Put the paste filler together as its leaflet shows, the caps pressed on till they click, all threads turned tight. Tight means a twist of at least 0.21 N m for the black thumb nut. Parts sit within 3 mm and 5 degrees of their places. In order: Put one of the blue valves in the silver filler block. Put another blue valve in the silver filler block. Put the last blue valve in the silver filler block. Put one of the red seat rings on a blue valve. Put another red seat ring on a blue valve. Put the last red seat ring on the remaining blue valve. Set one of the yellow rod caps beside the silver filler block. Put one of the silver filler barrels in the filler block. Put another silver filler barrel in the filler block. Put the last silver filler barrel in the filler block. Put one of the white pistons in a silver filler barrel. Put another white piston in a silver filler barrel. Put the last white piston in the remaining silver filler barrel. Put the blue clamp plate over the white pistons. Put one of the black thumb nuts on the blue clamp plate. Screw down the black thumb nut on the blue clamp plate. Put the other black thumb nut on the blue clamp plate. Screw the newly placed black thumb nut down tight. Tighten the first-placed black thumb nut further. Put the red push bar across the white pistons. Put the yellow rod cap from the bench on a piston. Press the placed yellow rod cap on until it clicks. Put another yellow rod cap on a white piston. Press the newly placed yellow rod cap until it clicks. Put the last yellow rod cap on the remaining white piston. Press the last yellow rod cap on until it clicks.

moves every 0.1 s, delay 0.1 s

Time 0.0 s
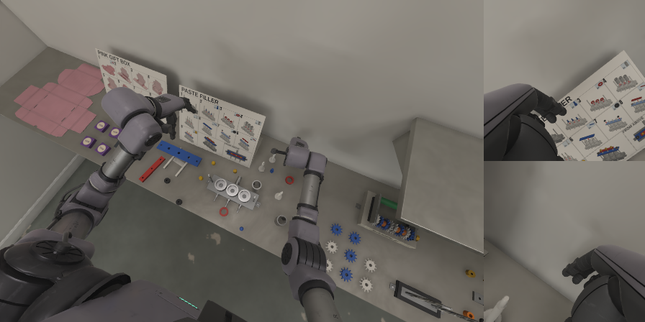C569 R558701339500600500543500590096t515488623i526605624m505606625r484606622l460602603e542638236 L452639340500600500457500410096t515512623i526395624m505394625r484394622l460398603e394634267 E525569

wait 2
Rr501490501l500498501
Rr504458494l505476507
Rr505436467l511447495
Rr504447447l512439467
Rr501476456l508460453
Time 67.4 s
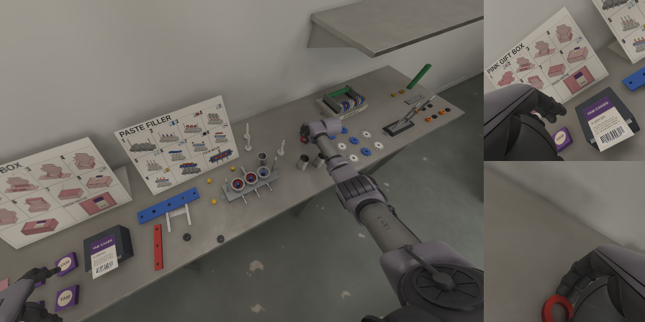C558 R581695404500600500487500599036t515520624i523571625m505571625r489540562l473538557e583631300 L387645240500600500556500417096t515512623i526395624m505394625r484394622l460398603e421641153 E466558

R500484500l500500498
R500478500r500500497l500500498
R501484500
R500494500r500501497l500501498
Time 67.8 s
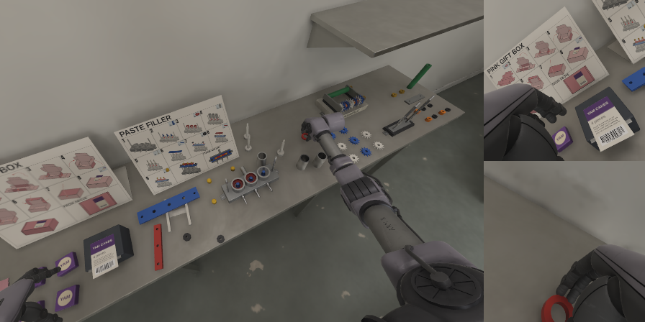C558 R582688404500600500487500599036t515520625i523571625m505571625r489540559l473538554e586631299 L387645240500600500556500417096t515512623i526395624m505394625r484394622l460398603e421641153 E466558

hold
hold
R498491499500499500500t500509498r500501499l500501498
R496482496500497500500
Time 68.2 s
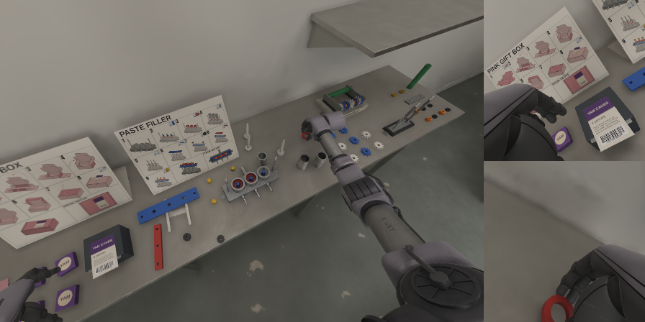C558 R581687404500600500487500599036t515520624i523571625m505571625r488541557l473539553e587631298 L387645240500600500556500417096t515512623i526395624m505394625r484394622l460398603e421641153 E466558

R491474490499494500500
R484469484499490500500r500501499l500501499
R474463475499486500500
R467460468499482500500
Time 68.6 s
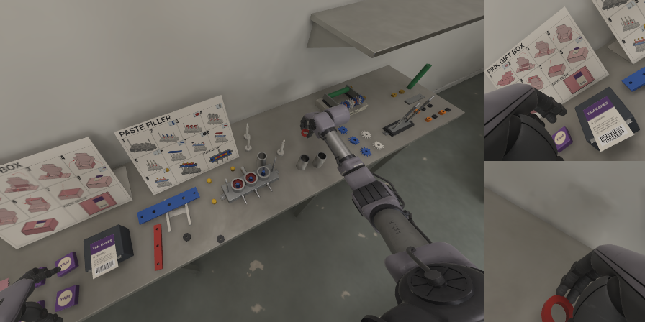C558 R574674397501600500474500597036t514520624i523571625m505571625r488542556l472540551e596631294 L387645240500600500556500417096t515512623i526395624m505394625r484394622l460398603e421641153 E466558

R463461464499479501500
R461464463499478501500
R459467460499477501500
R457470459498476501500
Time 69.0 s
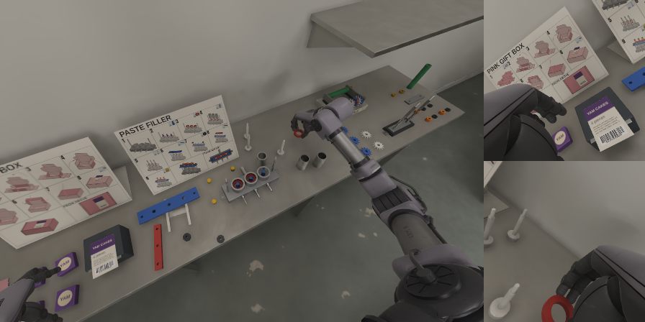C558 R558658381501600500445500584036t514520624i523571625m505571625r488543556l472540551e607628290 L387645240500600500556500417096t515512623i526395624m505394625r484394622l460398603e421641153 E466558

R456475458498475501500
R454478456499474501500
R454487455499474501500
R453497455498474500500
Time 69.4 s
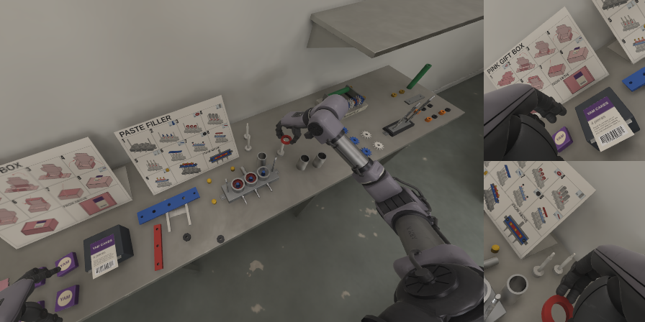C558 R540650363501600499419501559036t514520624i523571625m505571625r488543556l472540551e605630289 L387645240500600500556500417096t515512623i526395624m505394625r484394622l460398603e421641153 E466558

R456515459498476500500
R461531464499478501500
R475543476499486501500
R487547487499493500500
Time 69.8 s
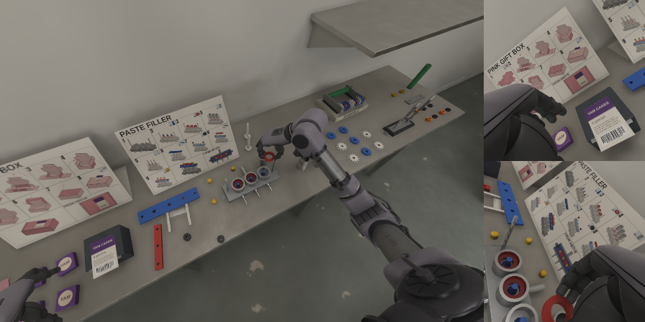C558 R524661348501600498405502533036t514520624i523571625m505571625r488543556l472540551e590644282 L387645240500600500556500417096t515512623i526395624m505394625r484394622l460398603e421641154 E466558

R496541496500497500500
R499533499
R500524500500500500500
R500516500
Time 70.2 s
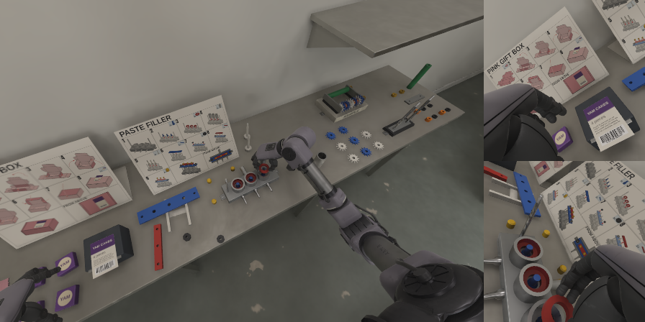C558 R523677347501600498405502530036t514520624i523571625m505571625r488543556l472540551e586649276 L387645240500600500556500417096t515512623i526395624m505394625r484394622l460398603e421641153 E466558

R500508501
hold
hold
hold
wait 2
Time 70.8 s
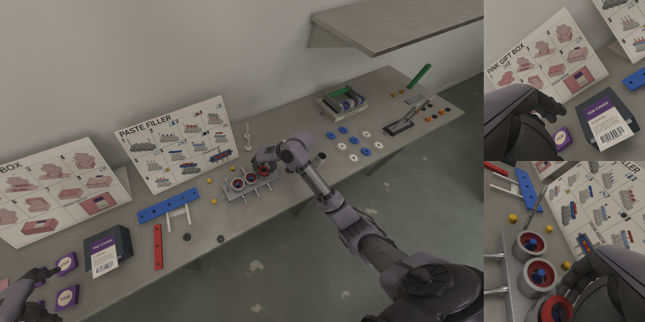C558 R523678347501600498405502530036t514520624i523571625m505571625r488543556l472540551e585649275 L387645240500600500556500417096t515512623i526395624m505394625r484394622l460398603e421641153 E466558

R500499500
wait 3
R500501500t502509499
R501503500500500501500
R501504500
R501504500
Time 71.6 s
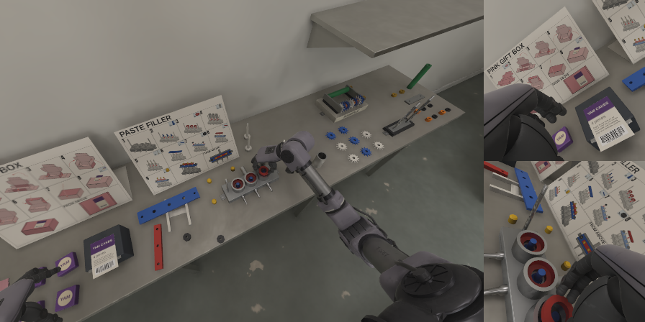C558 R523679347501600498405501530036t515520624i523571625m505571625r488543556l472540551e586649275 L387645240500600500556500417096t515512623i526395624m505394625r484394622l460398603e421641153 E466558

R500503500
hold
R500501499
hold
